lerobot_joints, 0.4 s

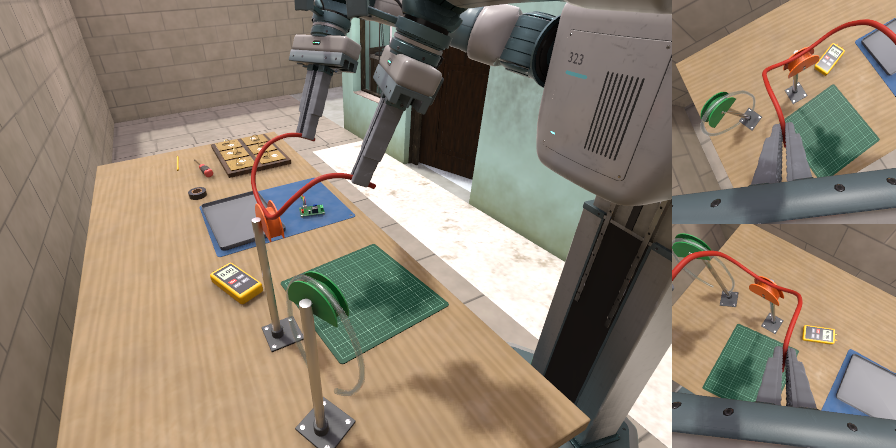R joints 111 52 -94 123 -89 71 40, 582 -182 371, 37 26 -89, 55 -84 -2, 6. L joints 113 25 -92 122 -92 84 -93, 541 32 370, 38 -7 -92, -19 -98 0, 6. Torso joints 756. Camera 689 511 606, -18 -82 -54, -97 25 -5
{"right_j1.pos": 111.3, "right_j2.pos": 51.7, "right_j3.pos": -94.5, "right_j4.pos": 122.7, "right_j5.pos": -88.6, "right_j6.pos": 71.5, "right_j7.pos": 40.1, "right_grip.pos": 5, "left_j1.pos": 112.9, "left_j2.pos": 24.8, "left_j3.pos": -92.4, "left_j4.pos": 122.3, "left_j5.pos": -91.8, "left_j6.pos": 83.8, "left_j7.pos": -92.6, "left_grip.pos": 5, "t1.pos": 755.8}

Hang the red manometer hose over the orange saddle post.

{"right_j1.pos": 105.1, "right_j2.pos": 56.5, "right_j3.pos": -98.0, "right_j4.pos": 133.3, "right_j5.pos": -100.3, "right_j6.pos": 65.9, "right_j7.pos": 48.2, "right_grip.pos": 0, "left_j1.pos": 107.8, "left_j2.pos": 22.3, "left_j3.pos": -97.0, "left_j4.pos": 132.6, "left_j5.pos": -102.8, "left_j6.pos": 82.2, "left_j7.pos": -77.9, "left_grip.pos": 0, "t1.pos": 755.6}
